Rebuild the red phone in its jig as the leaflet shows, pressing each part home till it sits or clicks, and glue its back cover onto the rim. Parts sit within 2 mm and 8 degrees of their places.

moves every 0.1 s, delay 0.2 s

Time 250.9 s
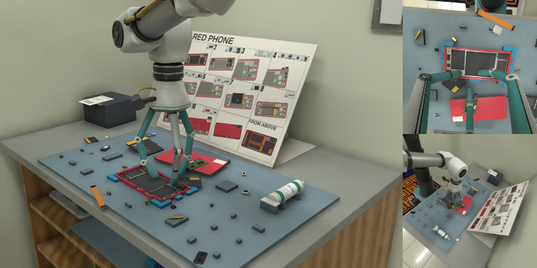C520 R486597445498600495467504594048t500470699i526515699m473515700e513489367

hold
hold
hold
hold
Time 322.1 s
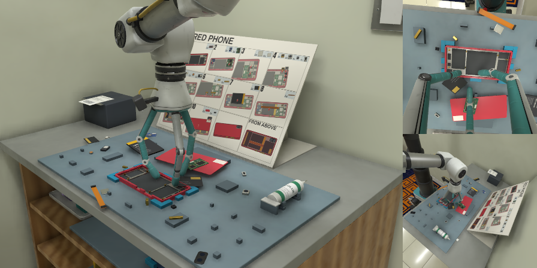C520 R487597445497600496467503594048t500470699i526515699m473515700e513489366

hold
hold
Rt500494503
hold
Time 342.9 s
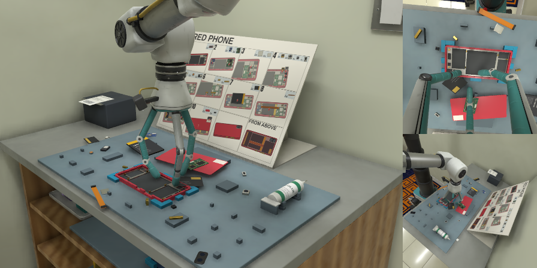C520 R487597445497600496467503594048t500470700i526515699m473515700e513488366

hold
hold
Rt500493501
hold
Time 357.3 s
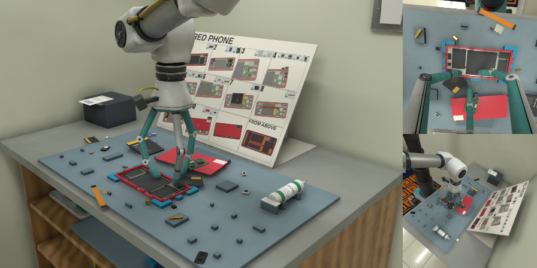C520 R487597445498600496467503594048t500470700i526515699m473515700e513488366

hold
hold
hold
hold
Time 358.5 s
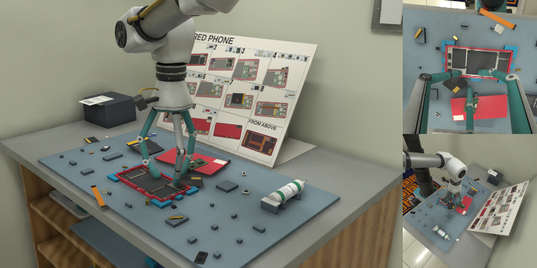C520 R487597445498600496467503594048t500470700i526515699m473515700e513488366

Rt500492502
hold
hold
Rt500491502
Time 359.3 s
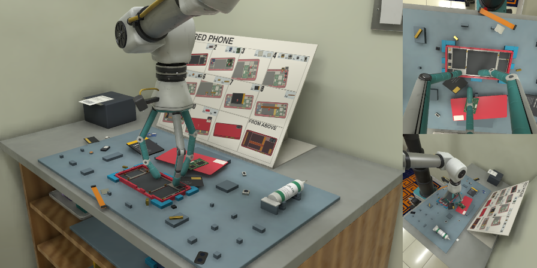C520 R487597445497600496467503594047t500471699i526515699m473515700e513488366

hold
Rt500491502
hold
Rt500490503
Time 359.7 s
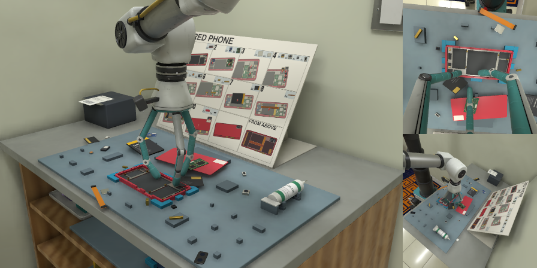C520 R487597445497600496467503594047t500470699i526515699m473515700e513488366

hold
hold
hold
hold
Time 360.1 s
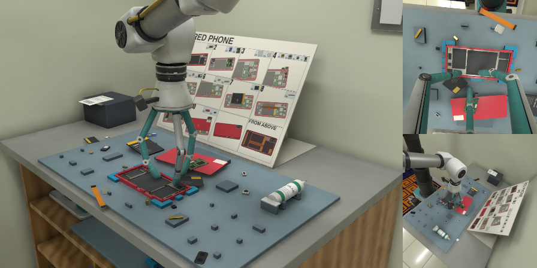C520 R487597445497600496467502594048t500470699i526515699m473515700e513488366

hold
hold
hold
hold
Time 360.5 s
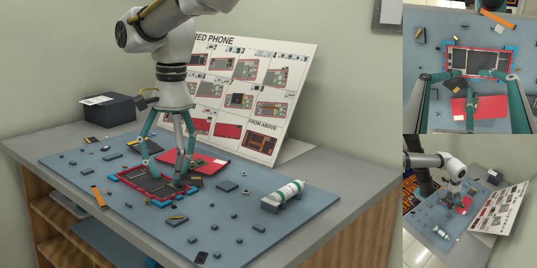C520 R487597445497600496467503594048t500470699i526515699m473515700e513488366

Rt500489503
hold
hold
hold
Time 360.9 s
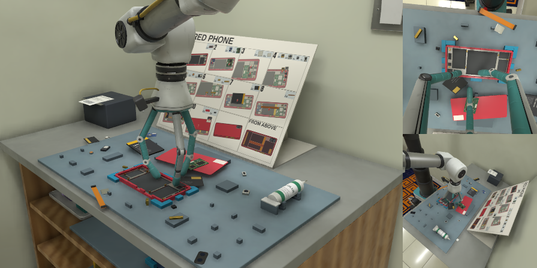C520 R487597445497600496467502594048t500470700i526515699m473515700e513488366

hold
hold
hold
hold
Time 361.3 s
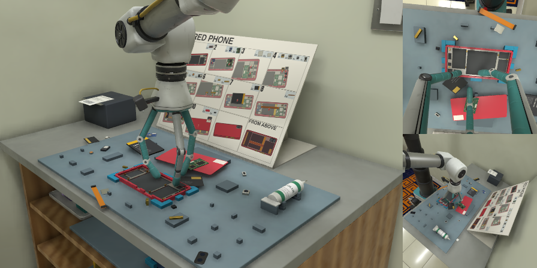C520 R487597445497600496467502594048t500470700i526515699m473515700e513488366

hold
Rt500489502
hold
hold
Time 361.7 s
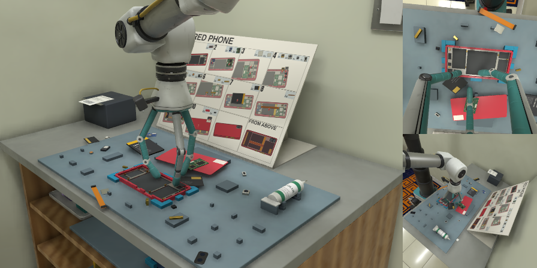C520 R487597445497600496467502594048t500470700i526515699m473515700e513488366

hold
hold
hold
hold
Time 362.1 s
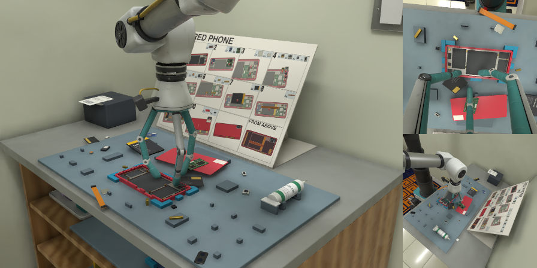C520 R487597445497600497467502594048t500470699i526515699m473515700e513488366

hold
hold
hold
hold
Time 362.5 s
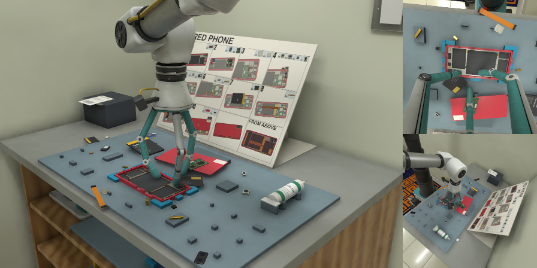C520 R487597445497600497467502594048t500470699i526515699m473515700e513488366

hold
hold
hold
hold
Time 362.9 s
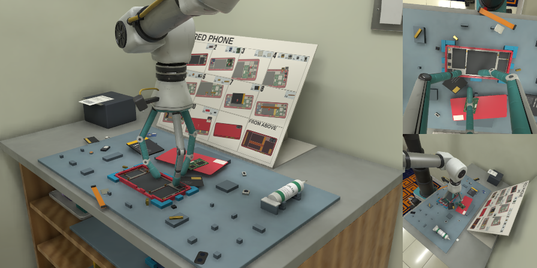C520 R487597445497600497467502594048t500470699i526515699m473515700e513488366

hold
hold
Rt500490503
hold
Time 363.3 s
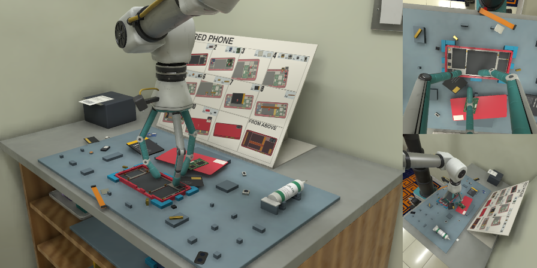C520 R487597445497600497467502594048t500470699i526515699m473515700e513488366

hold
Rt500489503
hold
hold
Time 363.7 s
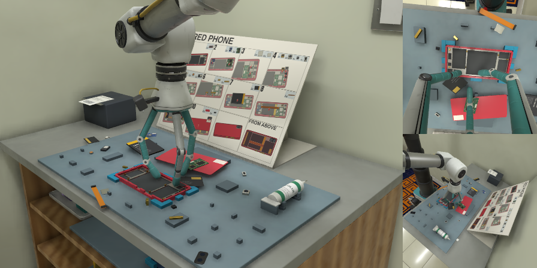C520 R487597445497600496467502594048t500470700i526515699m473515700e513488366

hold
hold
hold
hold
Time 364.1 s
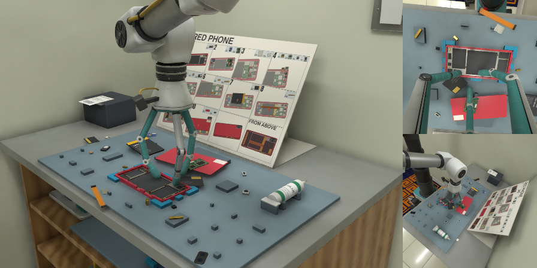C520 R487597445497600496467502594048t500470700i526515699m473515700e513488366

Rt500489502
hold
hold
hold
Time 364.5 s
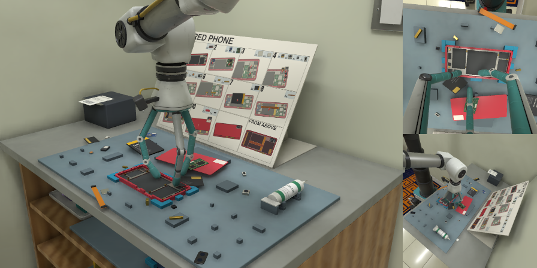C520 R487597445497600496467502594048t500470700i526515699m473515700e513488366

hold
hold
hold
hold
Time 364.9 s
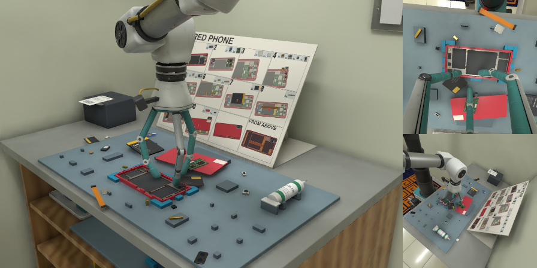C520 R487597445497600497467502594048t500470699i526515699m473515700e513488366

hold
hold
hold
hold
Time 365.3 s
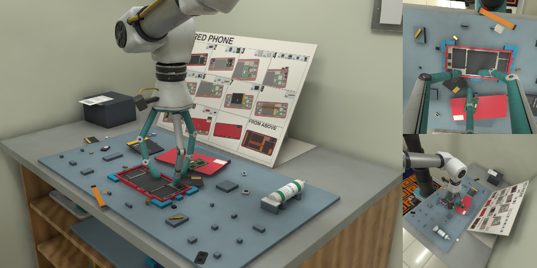C520 R487597445497600497467502594048t500470699i526515699m473515700e513488366

hold
hold
hold
hold
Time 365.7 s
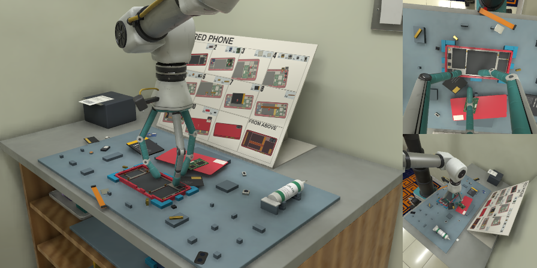C520 R487597445497600497467502594048t500470699i526515699m473515700e513488366

hold
hold
hold
hold
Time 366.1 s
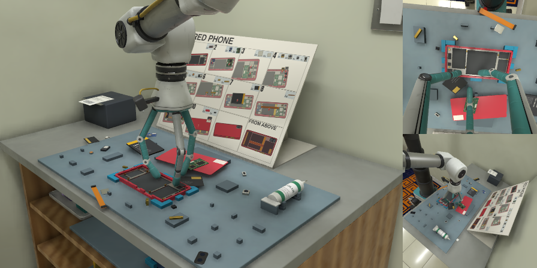C520 R487597445497600497467502594048t500470699i526515699m473515700e513488366

hold
hold
hold
hold
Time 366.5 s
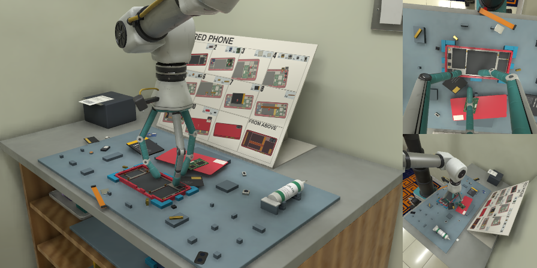C520 R487597445497600497467502594048t500470699i526515699m473515700e513488366

hold
hold
hold
hold
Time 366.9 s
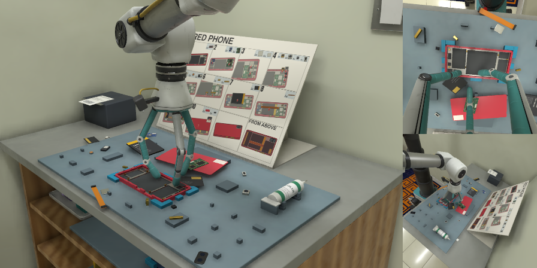C520 R487597445497600497467502594048t500470699i526515699m473515700e513488366

hold
hold
hold
hold
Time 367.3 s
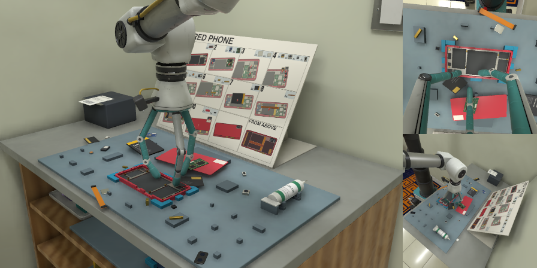C520 R487597445497600497467502594048t500470699i526515699m473515700e513488366

hold
hold
hold
hold
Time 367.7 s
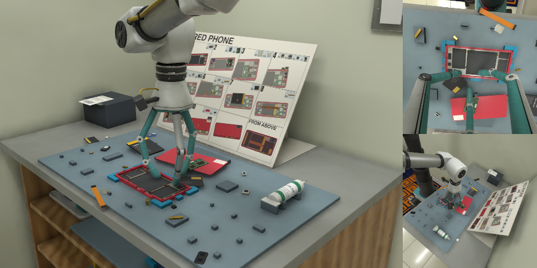C520 R487597445497600497467502594048t500470699i526515699m473515700e513488366

hold
hold
hold
hold
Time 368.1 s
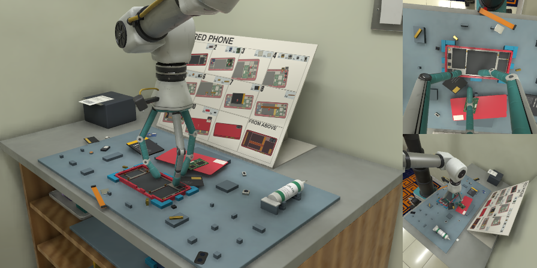C520 R487597445497600497467502594048t500470699i526515699m473515700e513488366

hold
hold
hold
Rt500490503
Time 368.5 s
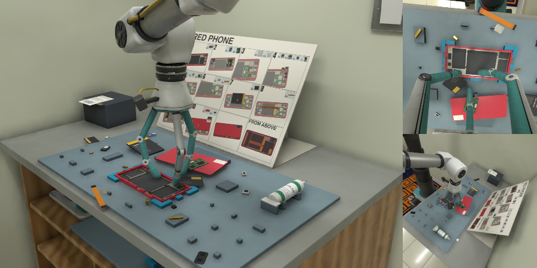C520 R487597445497600497467502594048t500470699i526515699m473515700e513488366

hold
hold
hold
hold
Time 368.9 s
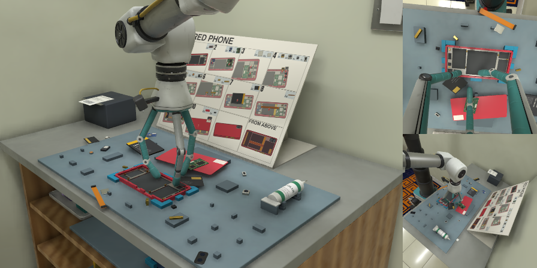C520 R487597445498600496467502594048t500470700i526515699m473515700e513488366

hold
hold
Rt500489502
hold
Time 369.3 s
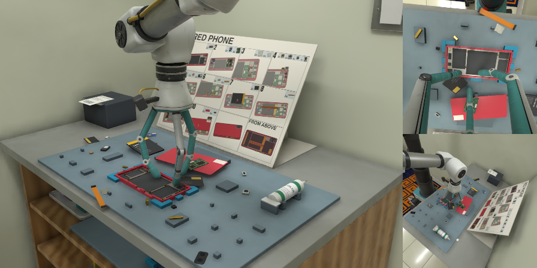C520 R487597445498600496467503594048t500470700i526515699m473515700e513488366

hold
hold
hold
hold
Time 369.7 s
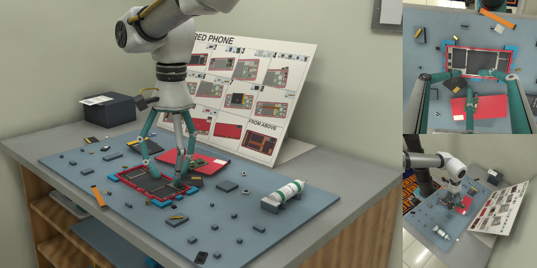C520 R487597445498600497467502594048t500470699i526515699m473515700e513488366

hold
hold
hold
hold
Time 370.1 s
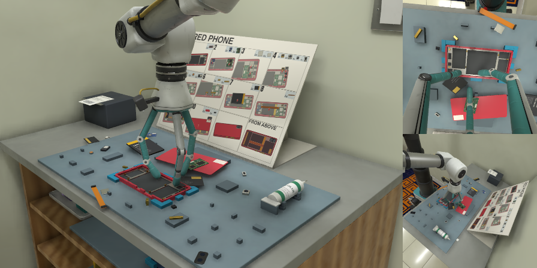C520 R487597445498600497467502594048t500470699i526515699m473515700e513488366

hold
hold
hold
hold
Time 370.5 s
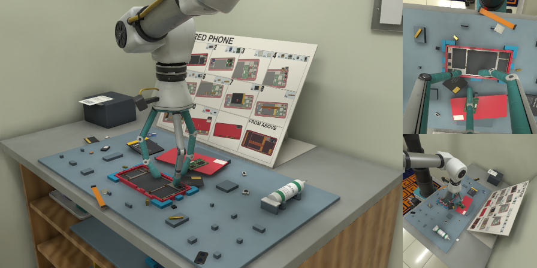C520 R487597445498600497467502594048t500470699i526515699m473515700e513488366

hold
hold
hold
Rt500490503
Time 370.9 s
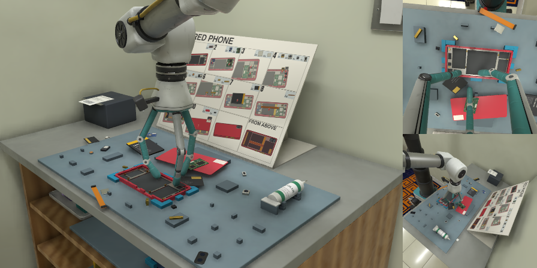C520 R487597445498600497467502594048t500470699i526515699m473515700e513488366

hold
hold
hold
Rt500490502
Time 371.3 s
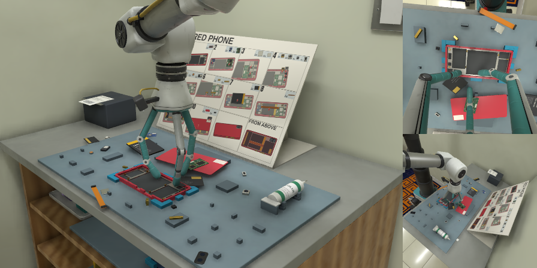C520 R487597445498600496467503594048t500470700i526515699m473515700e513488366

hold
hold
hold
hold
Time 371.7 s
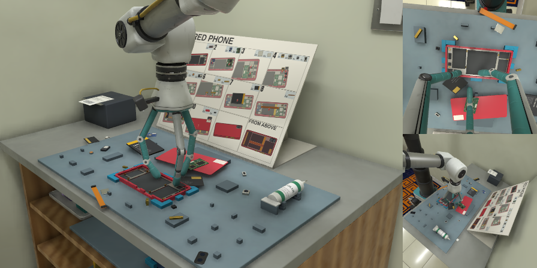C520 R487597445498600496467503594048t500470700i526515699m473515700e513488366

hold
hold
hold
hold
